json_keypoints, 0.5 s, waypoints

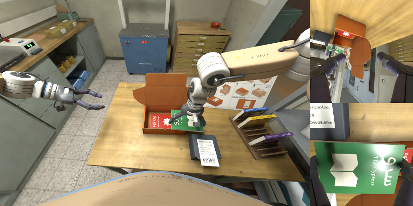R 341 -154 985, -5 1 -100, 9 100 1, 126, tips 0 -84 140, 0 79 143. L 400 251 1092, 26 -72 -64, 89 44 -13, 62, tips 0 39 146, 0 -39 147. Base. Head 0 52. Camera 92 2 1469, 62 0 -79, 0 -100 0
{"right": {"points": [346.8, -154.8, 1105.2, 334.5, -226.4, 985.0, 348.0, -80.9, 985.8], "thumb": [0.0, -84.3, 139.8], "index": [0.0, 78.7, 143.5]}, "left": {"points": [368.8, 337.9, 1168.6, 436.4, 269.4, 1086.1, 364.0, 233.4, 1097.0], "thumb": [0.0, 39.4, 146.4], "index": [0.0, -38.8, 146.7]}, "base": [0.0, 0.0, 0.000], "head": [0.001, 0.901]}

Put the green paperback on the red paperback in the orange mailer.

{"right": {"points": [386.9, -52.0, 1100.5, 387.6, -122.2, 978.8, 389.3, 23.9, 982.3], "thumb": [0.0, -63.0, 147.9], "index": [0.0, 40.5, 152.0]}, "left": {"points": [368.8, 338.2, 1167.9, 436.6, 269.8, 1085.4, 363.8, 233.6, 1096.5], "thumb": [0.0, 39.6, 146.4]}}
